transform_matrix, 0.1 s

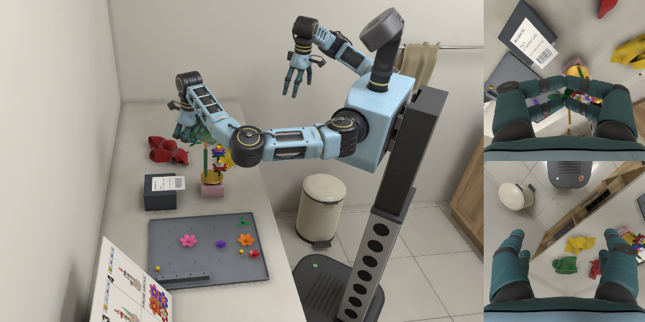R 345 -51 1189, 0 0 -100, 0 100 0, 112, tips 19 -66 131, 19 66 131, -19 66 131, -19 -66 131. L 554 326 1062, 0 1 -100, -4 -100 -1, 0, tips 19 6 108, 19 -6 107, -19 -9 108, -19 9 108. Base. Camera -180 1256 1855, 40 -70 -59, -85 -53 6
right matrix: -1.000 0.000 -0.002 0.345 0.000 1.000 -0.002 -0.051 0.002 -0.002 -1.000 1.189; gripper: 0.112; thumb: 0.019 -0.066 0.131; index: 0.019 0.066 0.131; middle: -0.019 0.066 0.131; ring: -0.019 -0.066 0.131
left matrix: 0.999 -0.039 -0.003 0.554 -0.039 -0.999 0.007 0.326 -0.003 -0.007 -1.000 1.062; gripper: 0.000; thumb: 0.019 0.006 0.108; index: 0.019 -0.006 0.107; middle: -0.019 -0.009 0.108; ring: -0.019 0.009 0.108
base: 0.000 0.000 0.000

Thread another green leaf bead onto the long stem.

right matrix: -1.000 0.000 -0.001 0.345 0.000 1.000 -0.001 -0.051 0.001 -0.001 -1.000 1.189
left matrix: 0.997 -0.077 -0.003 0.544 -0.077 -0.997 0.005 0.287 -0.003 -0.005 -1.000 1.065; thumb: 0.019 0.004 0.106; index: 0.019 -0.002 0.104; middle: -0.019 -0.003 0.105; ring: -0.019 0.003 0.105
